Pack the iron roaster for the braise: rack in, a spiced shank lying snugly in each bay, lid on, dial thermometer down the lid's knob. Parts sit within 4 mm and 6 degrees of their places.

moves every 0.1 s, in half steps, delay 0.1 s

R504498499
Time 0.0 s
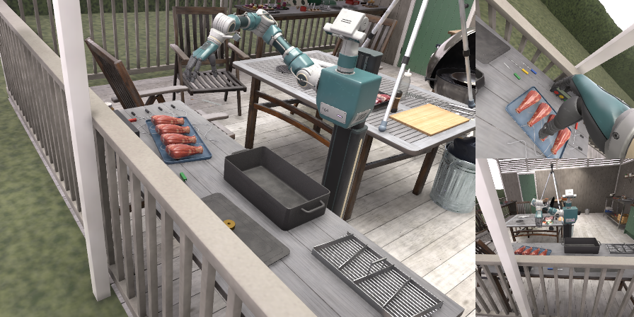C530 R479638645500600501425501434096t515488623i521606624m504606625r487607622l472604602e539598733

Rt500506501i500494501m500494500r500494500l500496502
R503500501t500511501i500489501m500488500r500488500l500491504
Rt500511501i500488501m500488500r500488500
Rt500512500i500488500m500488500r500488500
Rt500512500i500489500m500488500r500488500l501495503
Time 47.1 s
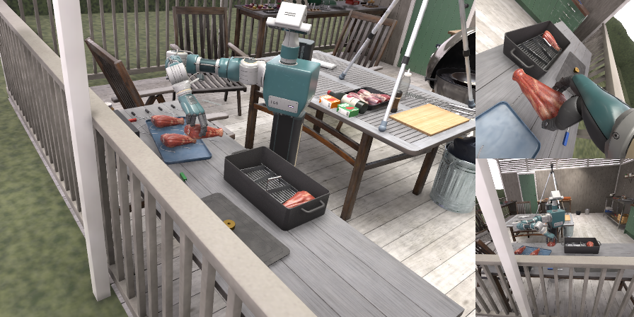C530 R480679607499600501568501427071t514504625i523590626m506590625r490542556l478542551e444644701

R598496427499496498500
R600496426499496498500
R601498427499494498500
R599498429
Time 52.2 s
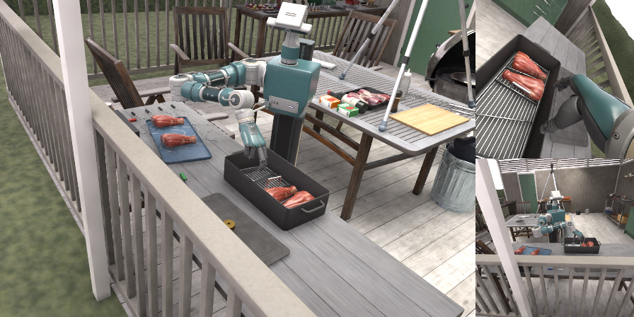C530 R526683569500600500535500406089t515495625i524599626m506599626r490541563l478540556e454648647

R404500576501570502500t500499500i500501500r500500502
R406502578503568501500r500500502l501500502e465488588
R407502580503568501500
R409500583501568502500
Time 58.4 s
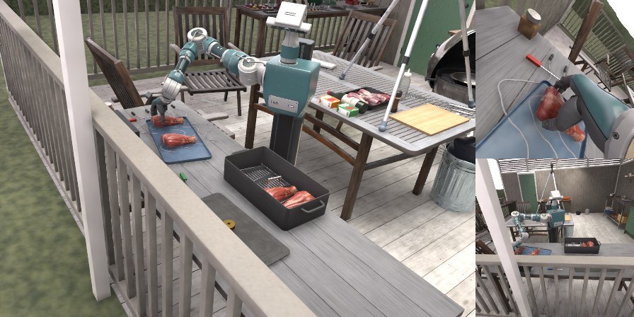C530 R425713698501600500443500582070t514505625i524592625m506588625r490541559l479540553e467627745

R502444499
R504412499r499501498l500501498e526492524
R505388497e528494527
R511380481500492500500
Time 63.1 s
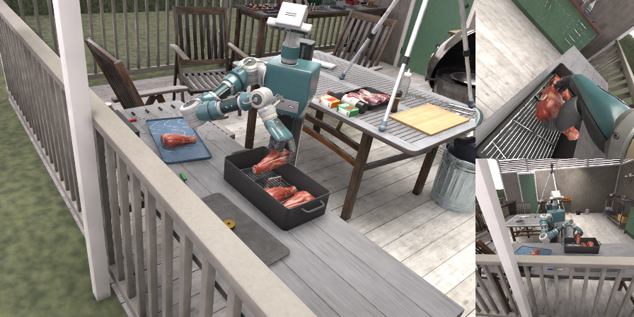C530 R556684582501600500575499434070t515506625i524592625m506588625r490543556l478542551e472671631

R499514506
R497534509501502502500
R498554508
R501564504
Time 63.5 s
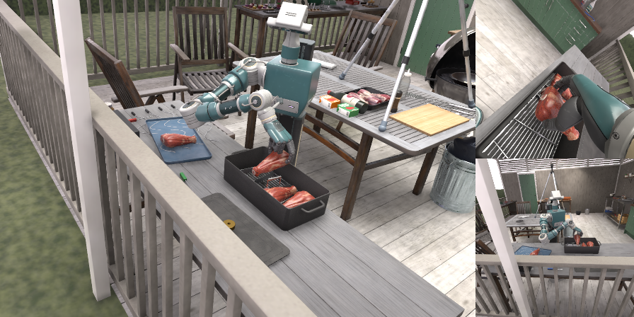C530 R555689583500600501574500433070t515506625i524592625m506588625r490543556l478542551e471675634

R503568501
R503566501
R503552501
R501536502
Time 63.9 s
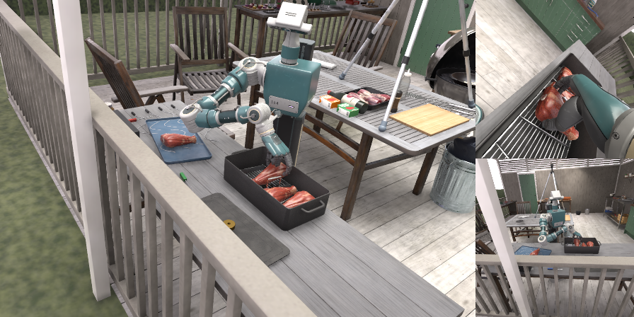C530 R555703583501600501574500433070t515506625i524592625m506588625r490543556l478542551e471682639

R501526502498500501500
R501522502
R503514501
R503506501
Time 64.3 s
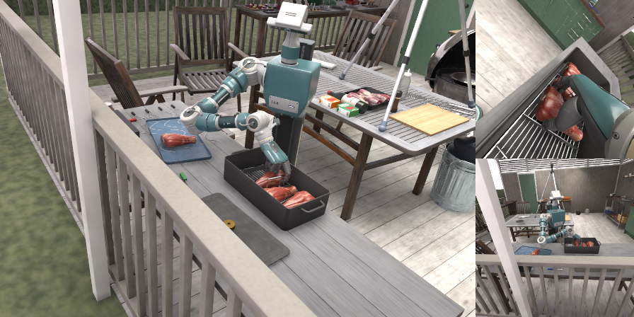C530 R555709583500600500574500433069t515505625i524592625m506588625r490543556l478542551e471685641

hold
hold
hold
R503500501t502517499i499490500m500492499
Rt500499500i501500500m500499500
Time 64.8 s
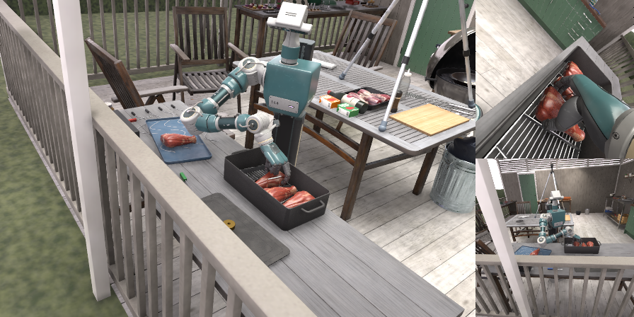C530 R555709583500600500574500433070t515505625i524592625m506588625r490543556l478542551e471685642

Ri500501500m500501500
Rt499500500i500502500m500502500
Rt499500500i499502500m500502500
Ri500502500m500502500
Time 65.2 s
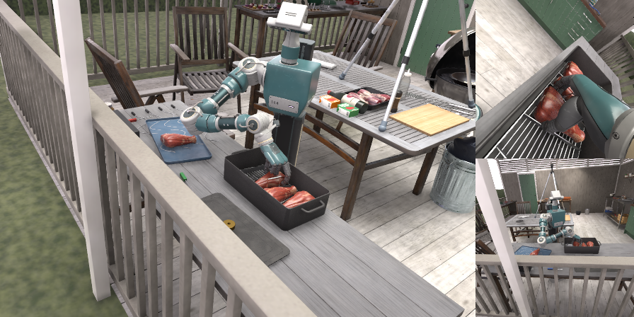C530 R555709583500600500574500433076t515501624i524594625m506590625r490543556l478542551e471685642

R503486501
R503462501t500501500i500500501
R496432505i500498500
R485408513t501499500i500497500m500502500r500500503l500499504
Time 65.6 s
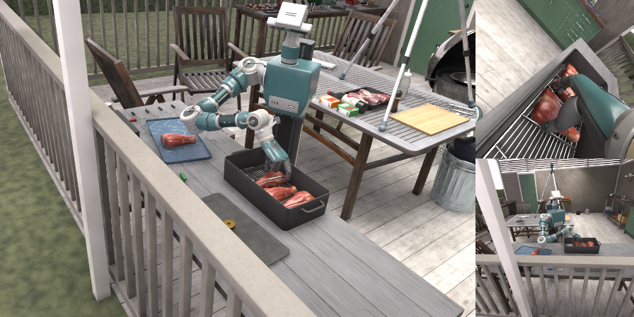C530 R555702583500600500574500433076t514502624i524595626m506591625r490543556l478542551e471681639

R459408528500502500500t500493500i500504500m500508500r500499504l500499503
R431432544500504500500t500492500i500506500m500508500r500498507l501498505
R408462557501506502500l500500503
R400484563501506502500r500501503l500500503
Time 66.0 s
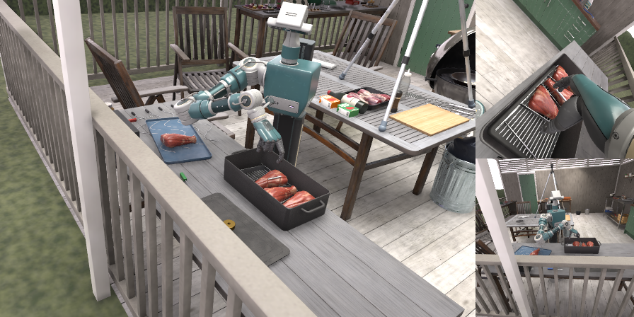C530 R541687591500600500572500431090t515494624i524599626m506599625r490541563l478540556e461673647

R398496564m500501500r500500502l500500502
R398500564500504500500r500500502e440472640
R398500564500506500500r500499502l501500501e450460647
R397500565501506502500l501500501e463450653
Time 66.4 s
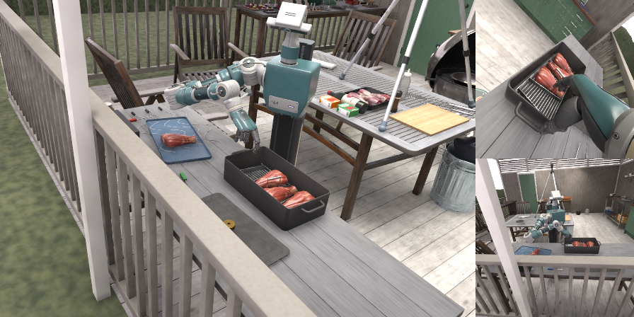C530 R519687605500600499570499428091t515494624i524599626m506600625r490541565l478540558e448667676

R397500565501506502500
R398500564l500499501
R398500564500504500500
R395500563501506502500
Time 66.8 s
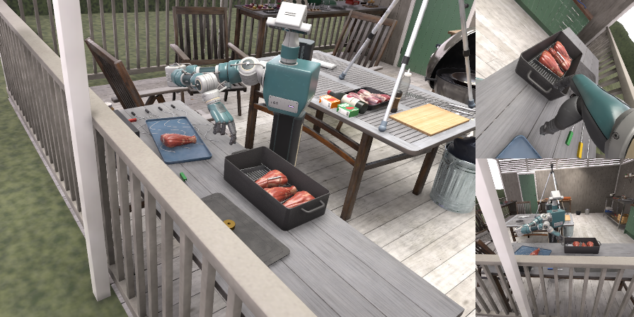C530 R498687619500600500568500426091t515494624i524599626m506600625r490540566l478539559e446652708

R395498563501506502500
R397498565501506502500
R397500565e548406581
R397500565499504503500e546434565
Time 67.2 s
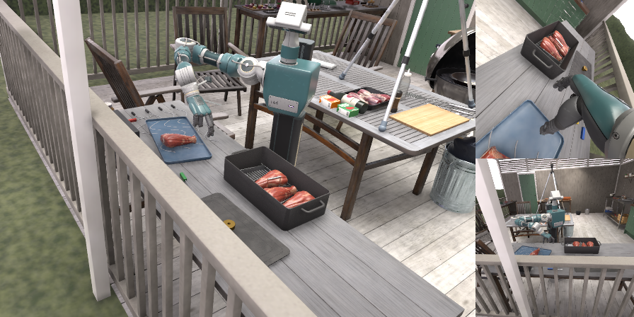C530 R476687633500600500564500423091t515494624i524599626m506600625r490540566l478539559e455630729

R397500565501504502500
R398500566501506502500
R403512563
R411528558501504502500
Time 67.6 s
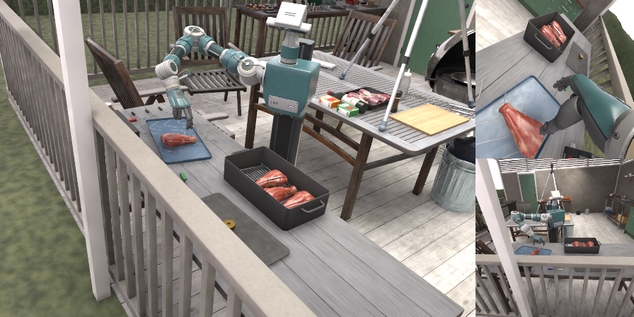C530 R454688646500600500561500421091t515494624i524599626m506600625r490540566l478539559e462622738

R433542543
R462546523
R487536509
hold
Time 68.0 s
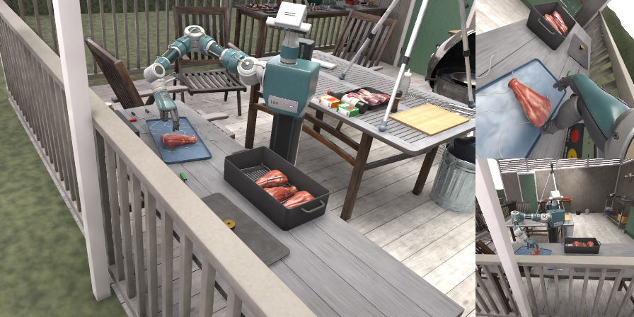C530 R444697652500600500560500420091t515494624i524599626m506600625r490540566l478539559e462623738

hold
R504498499
hold
R503500501500502500500
R502502499
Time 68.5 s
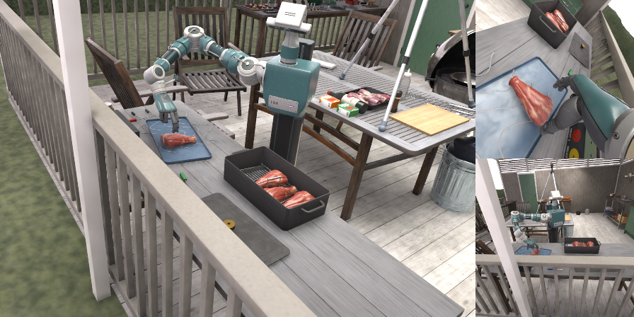C530 R444697652500600500560500420091t515494624i524599626m506600625r490540566l478539559e462623738

R505520497500500500500
R507540496500498500500
R507556496
R504560499
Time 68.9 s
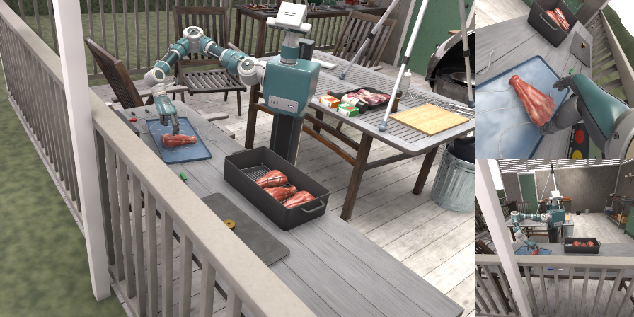C530 R444703652500600500560500420091t515494624i524599626m506600625r490540566l478539559e460626736

R503552501
R501536502
R503518501
hold
